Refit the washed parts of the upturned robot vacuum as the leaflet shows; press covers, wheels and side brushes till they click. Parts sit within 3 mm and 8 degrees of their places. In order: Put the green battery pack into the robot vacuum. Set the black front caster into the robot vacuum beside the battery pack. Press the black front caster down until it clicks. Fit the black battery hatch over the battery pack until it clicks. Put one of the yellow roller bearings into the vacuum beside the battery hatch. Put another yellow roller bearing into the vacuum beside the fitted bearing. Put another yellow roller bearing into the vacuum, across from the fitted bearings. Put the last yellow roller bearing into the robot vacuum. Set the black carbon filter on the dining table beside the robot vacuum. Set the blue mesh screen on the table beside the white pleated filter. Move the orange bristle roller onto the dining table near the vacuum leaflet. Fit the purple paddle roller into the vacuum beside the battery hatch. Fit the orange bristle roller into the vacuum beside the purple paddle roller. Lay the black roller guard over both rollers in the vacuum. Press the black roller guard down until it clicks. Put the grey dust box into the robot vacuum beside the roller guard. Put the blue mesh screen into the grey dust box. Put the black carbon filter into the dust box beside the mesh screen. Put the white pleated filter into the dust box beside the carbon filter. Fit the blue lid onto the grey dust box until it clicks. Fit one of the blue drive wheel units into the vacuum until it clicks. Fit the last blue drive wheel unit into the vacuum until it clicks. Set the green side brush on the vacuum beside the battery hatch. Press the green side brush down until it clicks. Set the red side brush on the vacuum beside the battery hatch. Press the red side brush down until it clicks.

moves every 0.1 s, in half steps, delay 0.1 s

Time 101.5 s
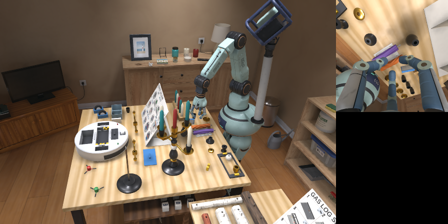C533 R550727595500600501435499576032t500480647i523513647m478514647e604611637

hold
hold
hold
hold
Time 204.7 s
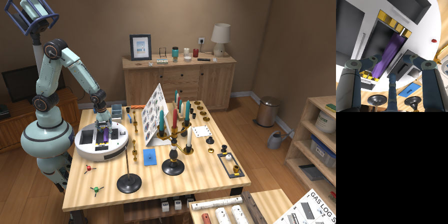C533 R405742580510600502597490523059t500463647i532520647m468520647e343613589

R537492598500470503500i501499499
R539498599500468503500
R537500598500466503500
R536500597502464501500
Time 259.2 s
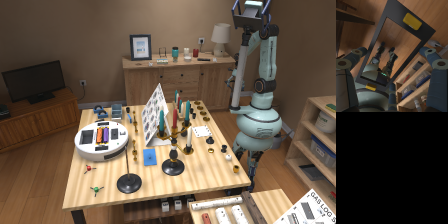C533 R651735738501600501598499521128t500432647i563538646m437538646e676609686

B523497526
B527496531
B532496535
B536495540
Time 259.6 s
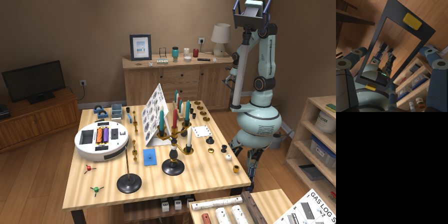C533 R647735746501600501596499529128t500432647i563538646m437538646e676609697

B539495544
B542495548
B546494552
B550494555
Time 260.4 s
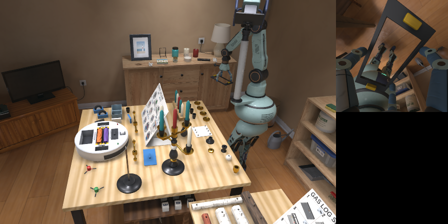C533 R625736772500600501582499558128t500432647i563538646m437538646e668609735

B564493571
B565493574
B567493576
B570493578
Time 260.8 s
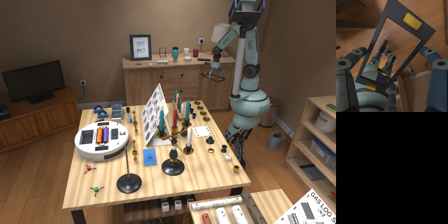C533 R606736784500600501567499574128t500432647i563538646m437538646e655609759

B571493579
B572493581
B574493583
B575493584
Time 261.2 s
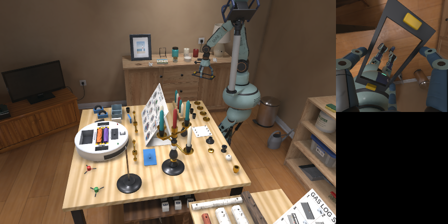C533 R582735793499600501547499588128t500432647i563538646m437538646e636609781

B574493583
B575493583
B574493583
B575493584
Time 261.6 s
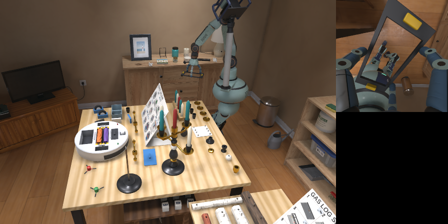C533 R555736796499600501524499597128t500432647i563538646m437538646e611609797

B575493584
B574493583
B573493581
B571493579
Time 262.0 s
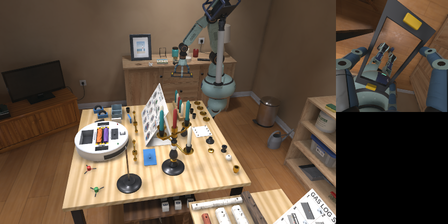C533 R528736792499600501498499600128t500432647i563538646m437538646e582609807

B569493578
B568493577
B566493574
B564493572
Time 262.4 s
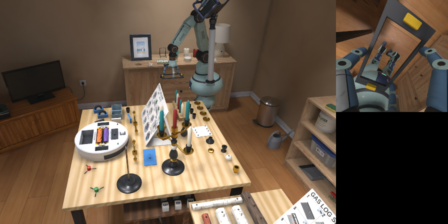C533 R506736783499600501475499597128t500432647i563538646m437538646e555609810

B562494569
B559494566
B556494564
B553493560
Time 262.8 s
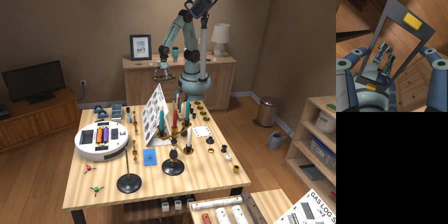C533 R488736769499600500455499589128t500432647i563538646m437538646e531609807

B551493557
B547494552
B543495548
B540495545
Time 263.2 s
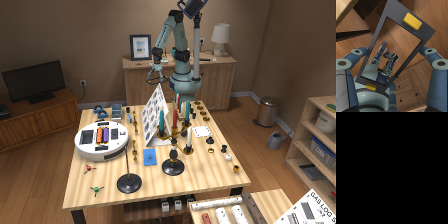C533 R475736757499600500441499581128t500432647i563538646m437538646e512609801

B536495541
B532495536
B528496532
B524497528
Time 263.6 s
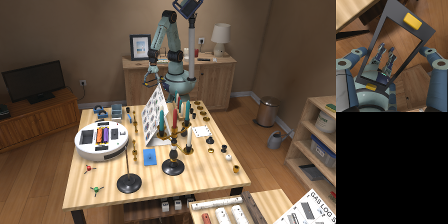C533 R468736747499600500432499573128t500432647i563538646m437538646e500609795

B520497523
B516497518
B512498513
B508499508
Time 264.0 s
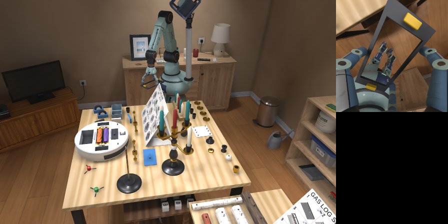C533 R465736741499600500427499568128t500432647i563538646m437538646e494609792

hold
hold
hold
hold
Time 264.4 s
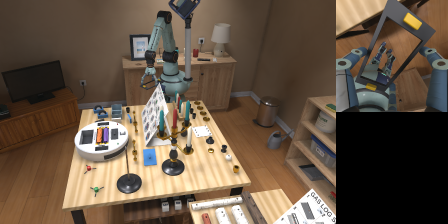C533 R465736740499600500427499568128t500432647i563538646m437538646e493609791

hold
hold
B503499500
B507497501
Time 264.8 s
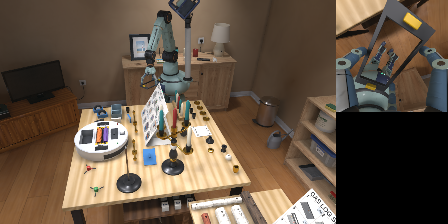C533 R464736740499600500427499568128t500432647i563538646m437538646e493609791

B513494502
B520491502
B526488502
B531486503
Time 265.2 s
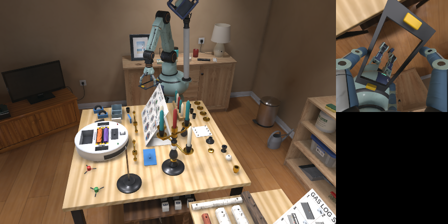C533 R458735738498600500426499567128t500432647i563538646m437538646e485609790

B536484504
B541482505
B546480505
B550478505
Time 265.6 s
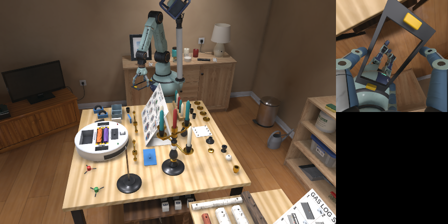C533 R441735735498600500425499567128t500432647i563538646m437538646e466609786

B553477506
B557475506
B560474506
B562473507
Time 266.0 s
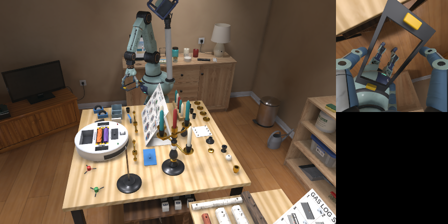C533 R417735729499600500424499565128t500432647i563538646m437538646e440609781

B564472507
B566471507
B566471507
B567470507
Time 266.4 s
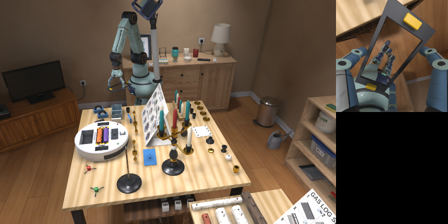C533 R388736722499600500423499564128t500432647i563538646m437538646e410609774

B566471507
B565472507
B564472507
B563472507
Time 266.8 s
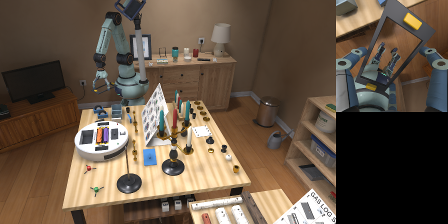C533 R359736714499600500422499562128t500432647i563538646m437538646e380609767

B561474507
B558475506
B555476506
B551477506
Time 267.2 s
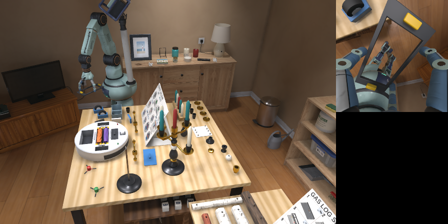C533 R332736706499600500420499560128t500432647i563538646m437538646e353609760

B546479505
B542482504
B537484504
B532486504
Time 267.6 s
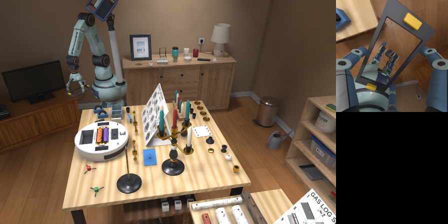C533 R312736700499600500419499559128t500432647i563538646m437538646e334609754

B527488503
B521490502
B516493501
B510496501
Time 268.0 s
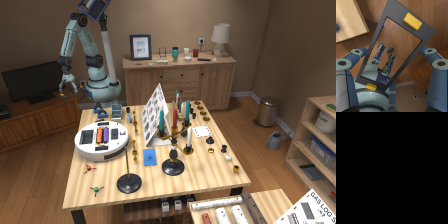C533 R301736697499600500419499559128t500432647i563538646m437538646e323609751

hold
hold
hold
B501499501
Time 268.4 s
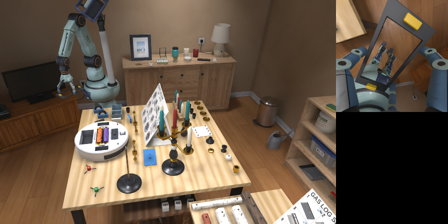C533 R300736696499600500419499558128t500432647i563538646m437538646e323609751

B503498504
B504496508
B506494513
B508492517
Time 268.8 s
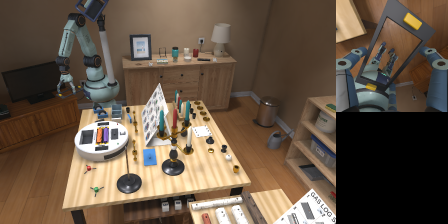C533 R300736696499600500418499557128t500432647i563538646m437538646e321609751

B510490521
B512488525
B514487530
B516485534
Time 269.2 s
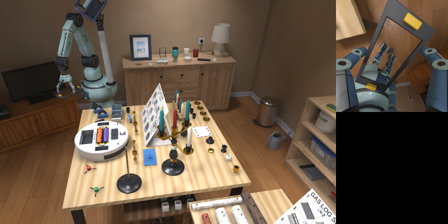C533 R298736694499600499414499551128t500432647i563538646m437538646e315609750

B518483538
B520481541
B522480545
B524478549
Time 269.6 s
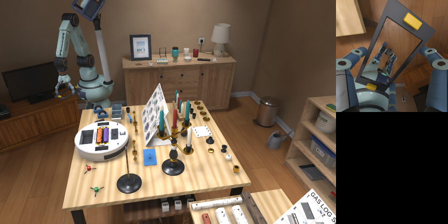C533 R297736691499600499409499541128t500432647i563538646m437538646e306609748

B525477553
B527475556
B529474559
B530473562
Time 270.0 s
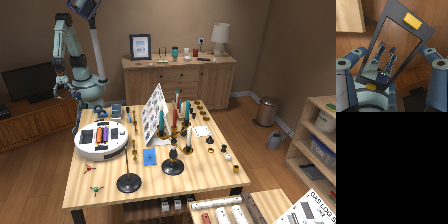C533 R295736686499600499403499525128t500432647i563538646m437538646e294609744

B532472566
B534470569
B535469571
B536468574
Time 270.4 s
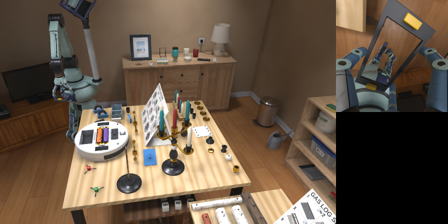C533 R293736680499600499400499505128t500432647i563538646m437538646e281609737

B537468575
B538467577
B539466579
B540465582
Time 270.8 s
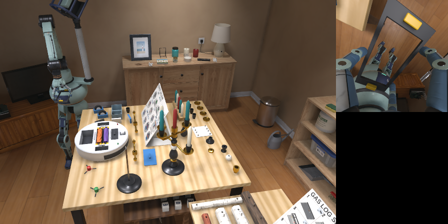C533 R294736672499600499402499482128t500432647i563538646m437538646e268609725

B541464583
B541464584
B542464585
B543463587
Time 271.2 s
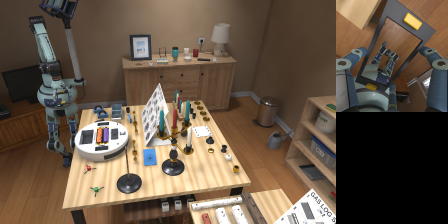C533 R295735665500600499409499458128t500432647i563538646m437538646e258609709

B543463587
B543463587
B543463587
B543463587
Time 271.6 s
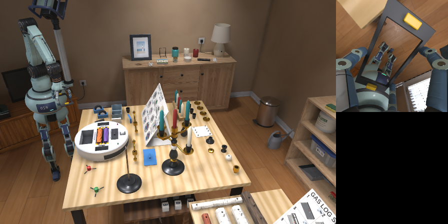C533 R299735658500600499423499436128t500432647i563538646m437538646e252609690

B543462588
B542463586
B542464585
B542464584
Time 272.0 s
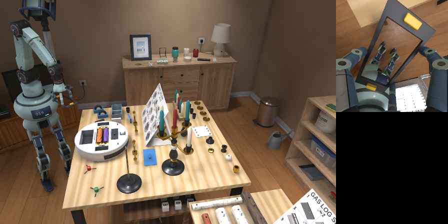C533 R305735652500600499443499418128t500432647i563538646m437538646e251609671

B541464583
B541464583
B540465581
B539466580
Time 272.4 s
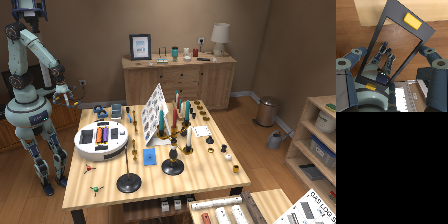C533 R312735647501600499466499406128t500432647i563538646m437538646e254609652

B538467578
B537468576
B536468573
B534469570
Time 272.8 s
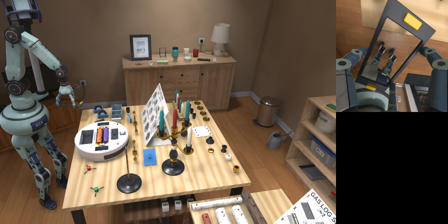C533 R319736646501600499488499401128t500432647i563538646m437538646e262609637

B533470569
B532472566
B530473562
B529474559
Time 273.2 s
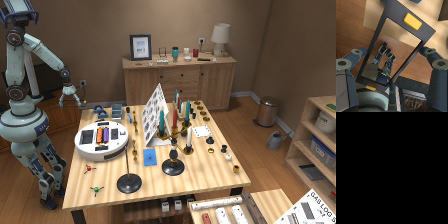C533 R326736645501600499509499400128t500432647i563538646m437538646e271609625

B527475555
B525477552
B523478549
B522480545
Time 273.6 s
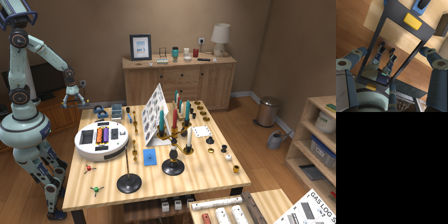C533 R331736646501600499525499403128t500432647i563538646m437538646e280609617

B520482541
B517484537
B515485533
B514487529
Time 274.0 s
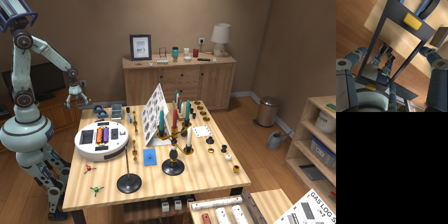C533 R335736647501600500537499407128t500432647i563538646m437538646e287609613

B512488525
B510490521
B508492517
B505495512
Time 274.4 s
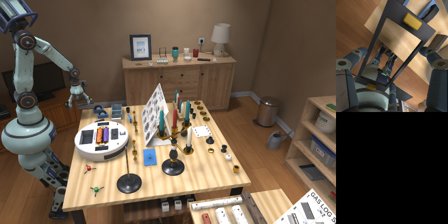C533 R337736648501600500543499410128t500432647i563538646m437538646e292609610

B503497508
hold
hold
hold
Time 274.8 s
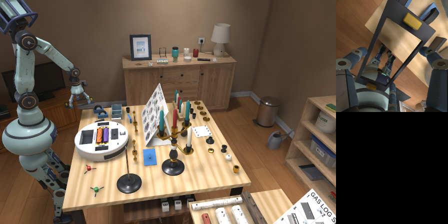C533 R337736648501600500545499411128t500432647i563538646m437538646e292609610

B503500499
B514500496
B528499492
B536499490
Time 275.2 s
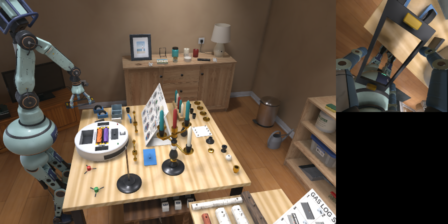C533 R343735648502600500544499410128t500432647i563538646m437538646e298609611

B534499491
B522499494
hold
hold
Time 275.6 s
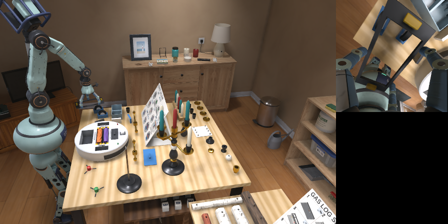C533 R356736649501600500542499409128t500432647i563538646m437538646e309609613

hold
hold
hold
hold
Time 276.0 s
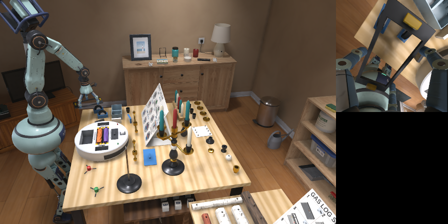C533 R354736649501600500542499409128t500432647i563538646m437538646e308609612

hold
hold
hold
hold
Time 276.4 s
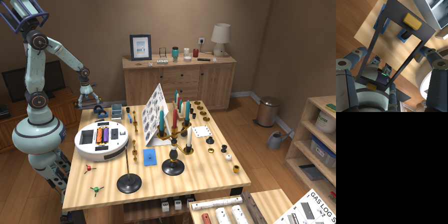C533 R354736649501600500542499409128t500432647i563538646m437538646e308609612

R510502480500508500500
R521502458500520500500
R532504433500536500500
R540506414500550500500
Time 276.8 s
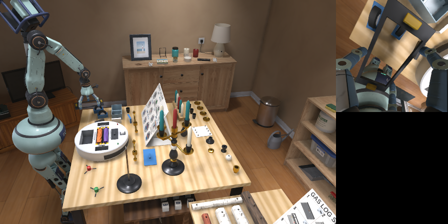C533 R358736641501600500528500404128t500432647i563538646m437538646e309609610

R544506408500560500500
R544506412500562500500
R541506415498564499500
R539506418498564499500
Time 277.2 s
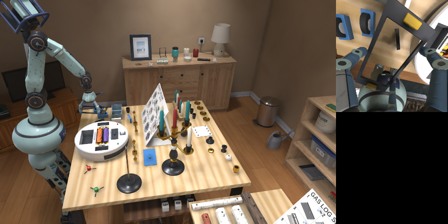C533 R368738621500600501482501402128t500432647i563538646m437538646e312609606

R539506421498562499500
R539506421498564499500
R539504421498564499500
R539506418498564499500
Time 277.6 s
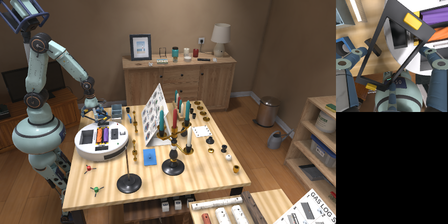C533 R376739604501600501439502421128t500432647i563538646m437538646e318611602

R541506418497564498500
R542506414497564498500
R544508412498560499500
R543510409498558499500
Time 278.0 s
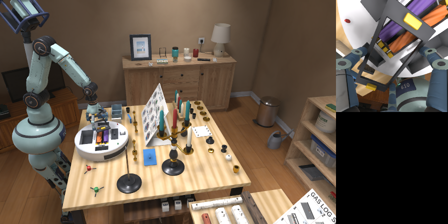C533 R385740585502600501410502457128t500432647i563538646m437538646e326614596

R540510420498546499500
R533512435498532499500
R521512458498518499500
R512512479
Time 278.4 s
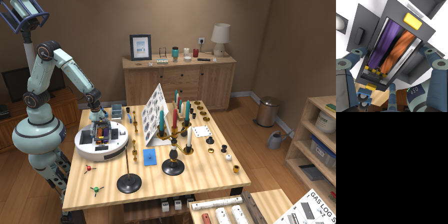C533 R392743571502600500402502482128t500432647i563538646m437538646e333618590

R506506492
R502502497
R501500498498500499500
hold
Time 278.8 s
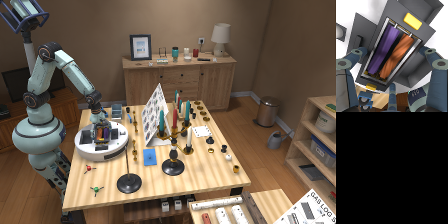C533 R393744570503600500402503482128t500432647i563538646m437538646e334619589

hold
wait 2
R497500500
hold
hold
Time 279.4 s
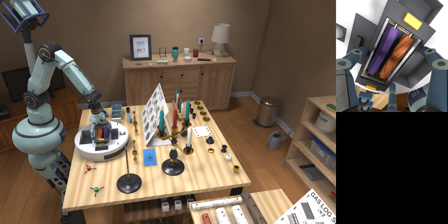C533 R392744570503600499402503482128t500432647i563538646m437538646e334619589

hold
R497506500501500498500
R496512502502502494500
R496512502502502494500
R497508500
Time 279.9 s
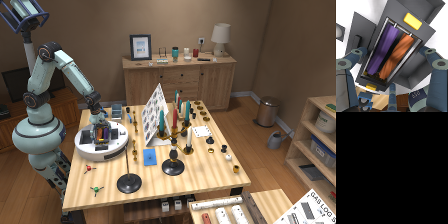C533 R392745570505600500402505483128t500432647i563538646m437538646e333619589

R497508500501500498500
R500510500
R500510500
R500510500
